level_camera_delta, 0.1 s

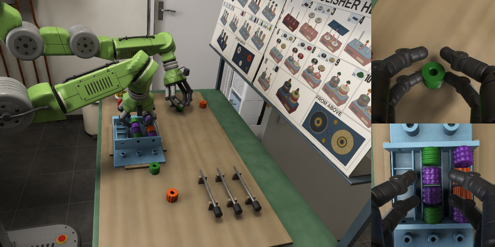R -119 488 754, -11 90 43, 97 0 24, 36, tips 18 -27 147, 18 26 146, -18 28 147, -18 -27 146. L 36 532 961, 36 85 -38, -72 0 -69, 13, tips 18 15 145, 18 -14 144, -18 -20 146, -18 22 146. Base. Camera 582, 5 54 84, 100 -9 0

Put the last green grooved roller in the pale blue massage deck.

R514488470518500505507t500497500i500504500m500502500r500497500 L504503494515500515499t500501500i500500500m500508498r500492498 B500500500
